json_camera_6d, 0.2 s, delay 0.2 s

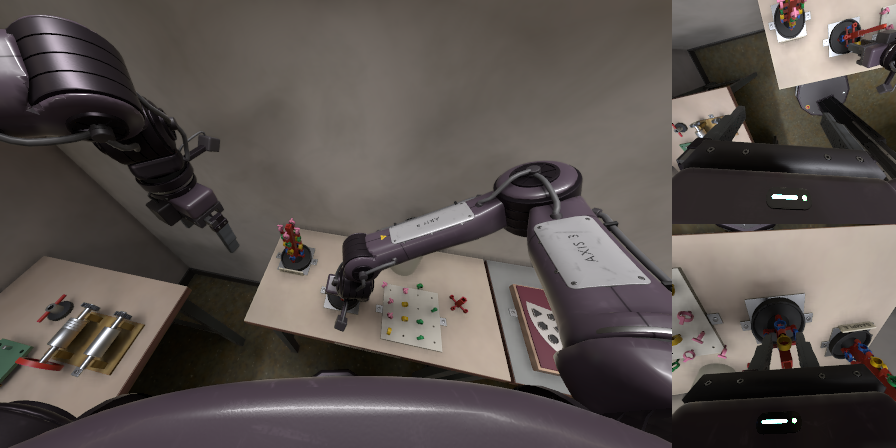R 22 202 670, -9 38 92, -98 -21 -1, 33. L -246 17 436, 0 62 78, 87 38 -30, 110. Base. Camera 756, 0 -62 -78
{"right": {"position": [0.022, 0.202, 0.670], "rotation": [-0.189, 0.903, -0.386, -0.978, -0.209, -0.011], "gripper": 0.033}, "left": {"position": [-0.246, 0.017, 0.436], "rotation": [0.485, -0.683, 0.547, 0.875, 0.381, -0.300], "gripper": 0.110}, "base": [0.000, 0.000, 0.000]}

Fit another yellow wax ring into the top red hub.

{"right": {"position": [0.023, 0.201, 0.649], "rotation": [-0.282, 0.879, -0.385, -0.957, -0.284, 0.055], "gripper": 0.033}, "left": {"position": [-0.246, 0.017, 0.436], "rotation": [0.485, -0.682, 0.547, 0.875, 0.382, -0.298], "gripper": 0.110}, "base": [0.000, 0.000, 0.000]}
